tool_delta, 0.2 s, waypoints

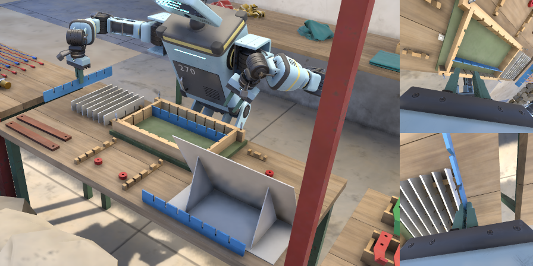R -515 860 1874, 0 100 0, -81 0 59, 4. L 159 751 1474, -35 90 25, -83 -43 35, 30. Base. Camera 960, 3 51 86, 100 -5 0

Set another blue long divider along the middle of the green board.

R499480475500500498496 L500500500 B500500500
